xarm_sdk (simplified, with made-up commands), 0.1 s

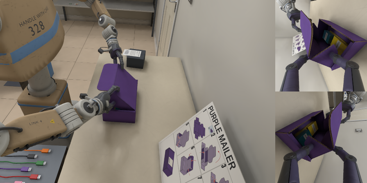R 374 -104 146, 33 83 -45, 27 37 89, 44, tips 0 -30 146, 0 31 147. L 374 99 145, 33 -83 -45, -27 37 -89, 46, tips 0 31 146, 0 -32 147. Base. Camera 460 -692 702, 1 75 -66, 100 4 6
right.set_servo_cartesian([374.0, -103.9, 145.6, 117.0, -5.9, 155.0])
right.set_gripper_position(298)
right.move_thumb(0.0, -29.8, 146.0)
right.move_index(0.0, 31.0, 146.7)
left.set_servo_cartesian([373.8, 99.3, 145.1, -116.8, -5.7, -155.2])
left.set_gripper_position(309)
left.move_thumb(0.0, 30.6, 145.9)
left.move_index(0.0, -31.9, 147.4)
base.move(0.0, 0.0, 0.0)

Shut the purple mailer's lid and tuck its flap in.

right.set_servo_cartesian([372.7, -123.5, 156.8, 116.9, -7.8, 153.6])
right.set_gripper_position(199)
right.move_thumb(0.0, -24.7, 145.0)
right.move_index(0.0, 21.5, 144.6)
left.set_servo_cartesian([376.2, 105.3, 142.7, -116.2, -6.0, -154.9])
left.set_gripper_position(289)
left.move_thumb(0.0, 30.5, 146.0)
left.move_index(0.0, -28.9, 147.2)
base.move(-0.1, 0.0, 0.0)
